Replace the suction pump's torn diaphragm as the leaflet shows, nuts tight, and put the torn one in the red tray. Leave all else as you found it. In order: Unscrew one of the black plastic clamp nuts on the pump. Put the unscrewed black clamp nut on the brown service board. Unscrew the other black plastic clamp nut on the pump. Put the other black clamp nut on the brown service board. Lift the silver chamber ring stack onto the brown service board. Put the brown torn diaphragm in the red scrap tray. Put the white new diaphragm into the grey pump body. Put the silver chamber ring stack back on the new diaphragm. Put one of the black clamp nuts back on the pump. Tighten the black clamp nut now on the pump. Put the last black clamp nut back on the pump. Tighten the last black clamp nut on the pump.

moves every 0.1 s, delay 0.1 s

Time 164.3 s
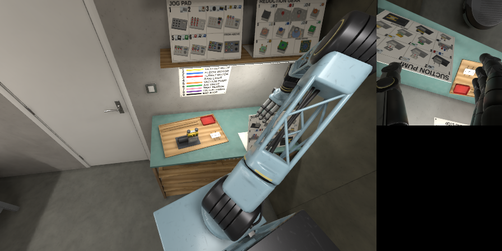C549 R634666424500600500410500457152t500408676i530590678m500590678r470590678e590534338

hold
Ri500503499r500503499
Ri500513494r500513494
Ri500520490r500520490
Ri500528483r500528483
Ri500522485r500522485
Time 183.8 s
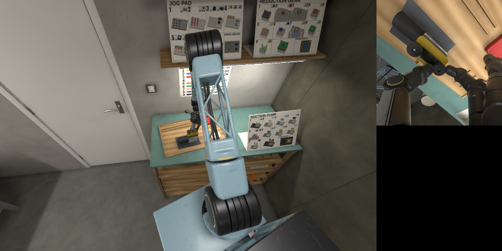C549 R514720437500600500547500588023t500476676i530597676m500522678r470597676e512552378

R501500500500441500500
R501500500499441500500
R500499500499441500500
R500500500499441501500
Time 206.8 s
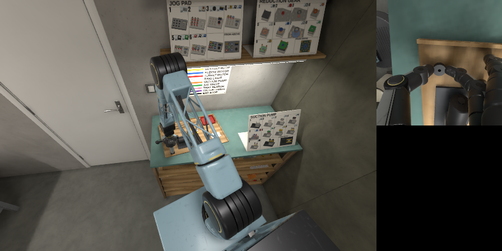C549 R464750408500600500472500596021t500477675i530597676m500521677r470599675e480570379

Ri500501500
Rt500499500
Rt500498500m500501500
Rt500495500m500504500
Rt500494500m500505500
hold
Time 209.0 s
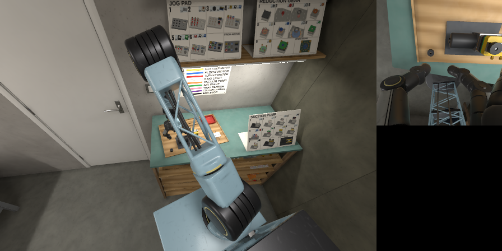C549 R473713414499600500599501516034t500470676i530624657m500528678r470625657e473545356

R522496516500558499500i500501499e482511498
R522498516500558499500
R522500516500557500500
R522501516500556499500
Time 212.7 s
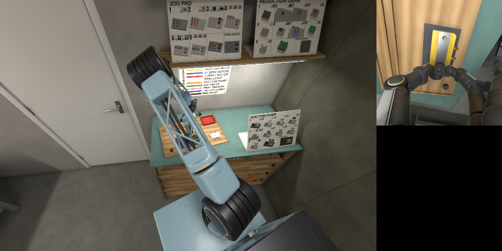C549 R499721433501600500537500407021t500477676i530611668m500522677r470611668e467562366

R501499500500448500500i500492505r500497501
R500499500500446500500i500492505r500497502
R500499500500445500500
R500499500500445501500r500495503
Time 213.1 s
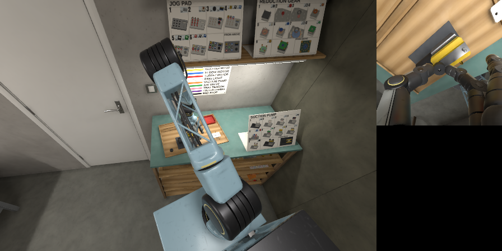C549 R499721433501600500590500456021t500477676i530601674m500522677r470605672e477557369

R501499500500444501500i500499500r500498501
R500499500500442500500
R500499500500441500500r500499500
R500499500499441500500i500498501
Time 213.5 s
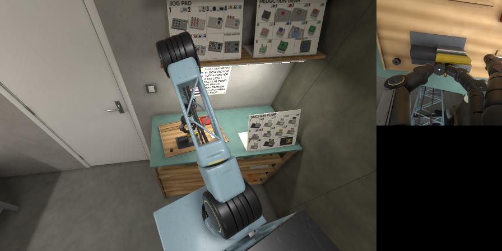C549 R499721433500600501594500533021t500477676i530598675m500521678r470602674e489553372

R500499500499441501500
R500499500500441501500i500497501r500497501
R500499500500441501500
R500499500500441500500r500496502
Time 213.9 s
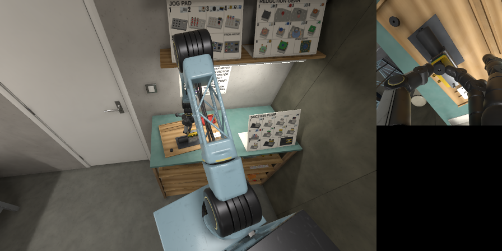C549 R499721432500600500538500592021t500477676i530596676m500521678r470600674e501551375

R500499500499441500500r500496501
R500499500499441500500
R500499500499441501500
R500499500500441501500
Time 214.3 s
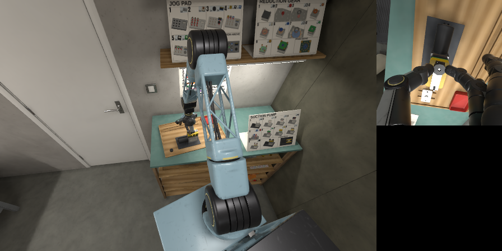C549 R499721432501600500448500585021t500477676i530595676m500521678r470594676e513550377

R500499500500441501500
R500499500500441500500
R499499500500441500500
R499499500500441500500
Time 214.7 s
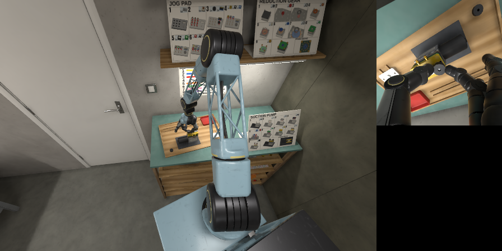C549 R499720433500600500402500519021t500477676i530595676m500521678r470594676e525552380

R500499500500441500500
R500499500500443500500
R500499500500444500500
R500499500499445500500
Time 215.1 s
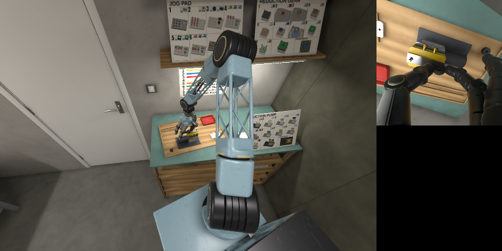C549 R499720433500600501419501441021t500477676i530595676m500521678r470594676e537554382

R500499500499446500500
R500499500500448501500
R500499500500448501500
R500499499500449500500
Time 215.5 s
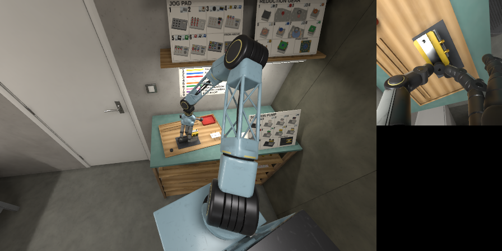C549 R499720433500600500473500404021t500477676i530595676m500522678r470594676e549559383

R500499500500450500500
R500499500500461500500
R500499500500480501500
hold
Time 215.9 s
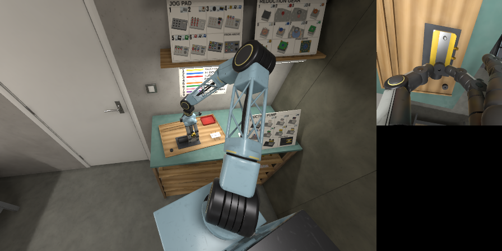C549 R499720433500600500542500409021t500477676i530595676m500522678r470594676e558564384

hold
Rt500508497m500489496
R500499500500501500500t500503499m500496499
R500499500500503500500t500499500m500501500
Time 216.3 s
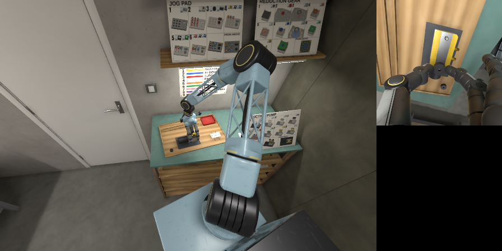C549 R499720433500600500542500409022t500477676i530595676m500522678r470594676e559565384

R500499500500507500500
R500500500500522500500t500499500
R500500499500538499500t500499500m500500499
R500500499500549499500t500496500i500504498m500502500r500504498
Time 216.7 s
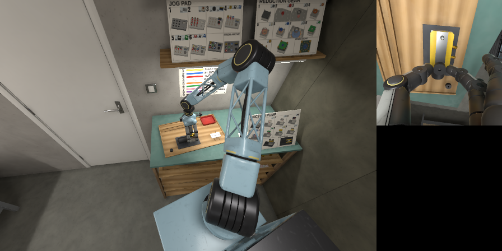C549 R499720433499600500523500403026t500475676i530595676m500524678r470594676e557564384

R499500499500552500500t500494500i500512494m500505500r500512494
R500500500500552500500i500517491r500516491
R501499500500553500500i500516490m500503500r500520488
R500499500500554499500t500499500i500516489
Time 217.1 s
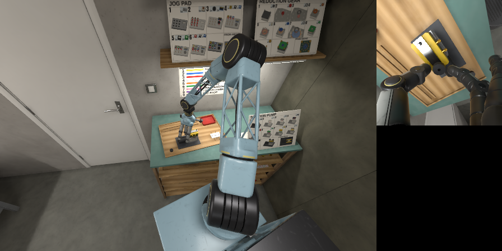C549 R499720433499600500453500412035t500470676i530608670m500528678r470607669e547558383

R500499500500555499500i500513490r500510493
R500500500500556499500i500509492r500508494
R500500500500558500500i500505496r500507495
R500500499500559500500
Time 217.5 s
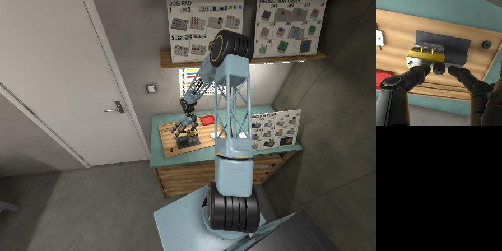C549 R499720433500600500404500471036t500469676i530622659m500528678r470621660e535554381

R500500499500559500500
R500500500500559499500
R500500500500559499500
R500500500500560500500
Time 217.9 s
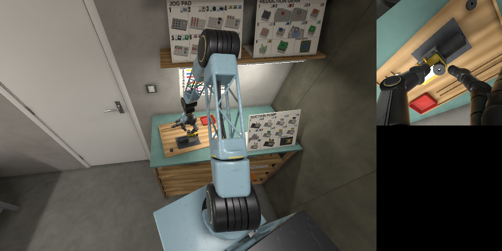C549 R499720433500600500410500543036t500469676i530625657m500528678r470625657e522551379

R500500499500560500500
R500500500500559500500
R500500500500559499500
R500500500500559499500
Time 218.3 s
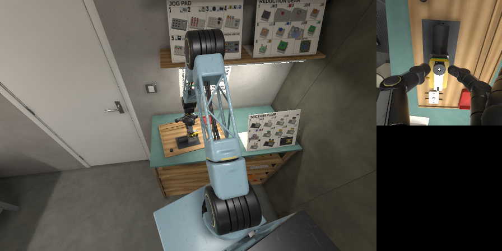C549 R499720433499600500482500598036t500469676i530624657m500528678r470625657e511550377

R500500500500559499500
R500500500500559500500
R500500500500559500500
R500500499500559499500
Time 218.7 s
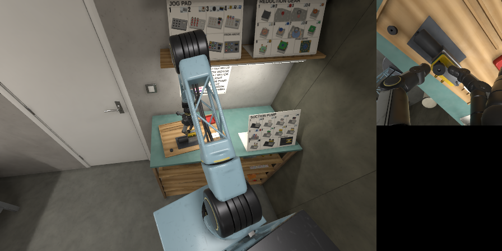C549 R499721433500600500553500585036t500469676i530624657m500528678r470625657e498551375

R499500499500559499500
R499500500501559499500
R500500500501559499500
R501500500500557500500e473509492
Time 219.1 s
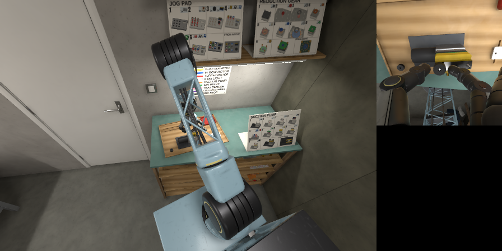C549 R499721433500600500600500507036t500469676i530624657m500528678r470625657e486554372

R500500500500556500500
R501501500500554500500
R500500500500553499500
R499500500500552499500
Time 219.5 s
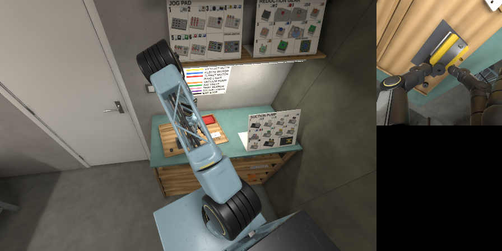C549 R499720432499600500575501434036t500469676i530624657m500528678r470625657e475558368

R499500500500552499500
R500500500500551500500
R501500500500550500500
R501500500500548500500
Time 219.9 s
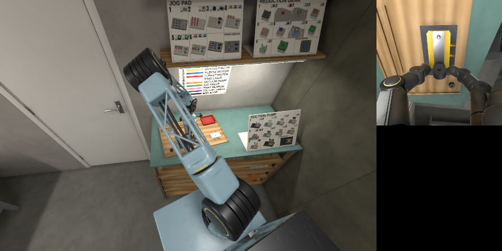C549 R499720432500600500512500401036t500469676i530624657m500528678r470625657e464564365

R500501500500547499500
R500501500500537499500
R500500500500520500500
hold
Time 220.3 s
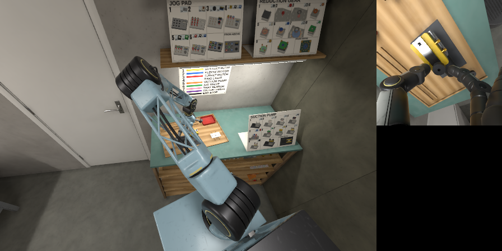C549 R499721432500600500455500411036t500469676i530624657m500528678r470625657e457569363

hold
hold
Rt500503500m500498500
R500500500500499500500t500506500m500495500
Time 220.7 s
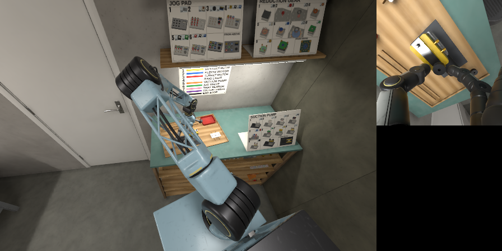C549 R499720433500600500454500411036t500469676i530624657m500528678r470625657e456569363

R501500500500498500500
Rt500506500m500495500
R500500500500498500500t500506500m500495500
R500500500500497500500t500503500m500495500
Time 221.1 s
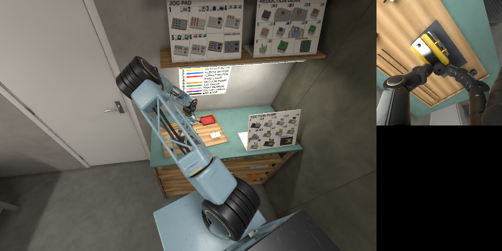C549 R499720433500600500456500410025t500475676i530624657m500524678r470625657e457569363

R500500500500495500500t500504498m500495498
R500500499500490500500t500507497i500496503m500489496r500496503
R500500500500476500500t500511496i500492507m500484494r500492506
R500500500500462500500i500492506r500493506
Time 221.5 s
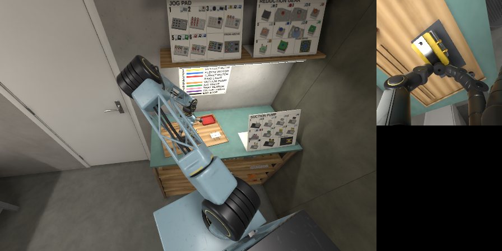C549 R499720432500600500466500406022t500476676i530622660m500522678r470622659e457568363

R500500500500454500500t500512496i500492506m500485494r500492506
R500499500500452500500t500511496i500492506r500492506
R500499500500451500500i500492505r500492506e520487506
R500499500500450500500i500492505r500492505
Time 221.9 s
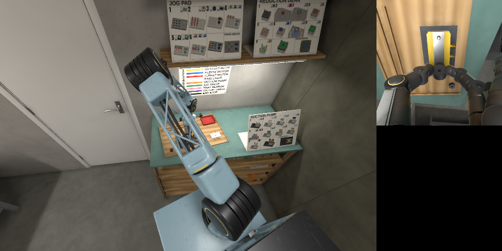C549 R499720433500600500529500404021t500477676i530612667m500521678r470612667e465563366

R500500499500449500500i500492505r500492505
R500499499500448501500i500492505r500493504
R500499500500446501500i500492504m500484495r500493504
R501499500500445500500
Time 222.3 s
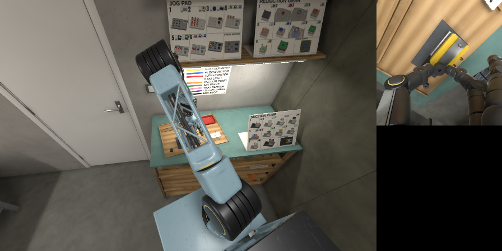C549 R499721433500600500585500447021t500477676i530602673m500522677r470604672e474558368

R500499500500445500500r500495502
R500500500499444500500i500496501
R501499500499442500500r500497501
R501499500500441501500r500497501
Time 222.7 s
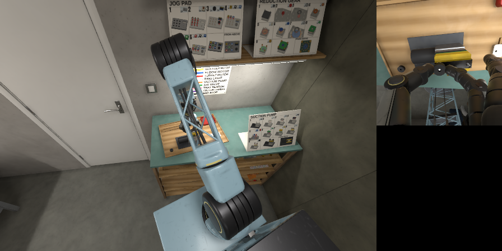C549 R499721433501600500597499523021t500477676i530596676m500522678r470598675e485554371

R500500500500441501500
R500499500500441501500
R500499500500441500500
R500500500499441500500
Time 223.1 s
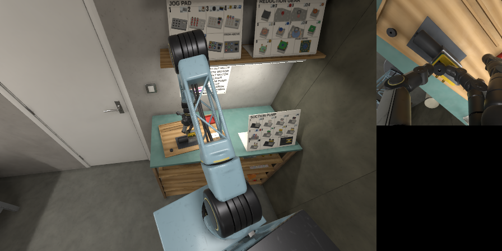C549 R499720432500600501548499588021t500477676i530594676m500521678r470595676e498551374

R500500500499441500500
R500499500499441501500
R500499500500441501500
R500500500500441500500
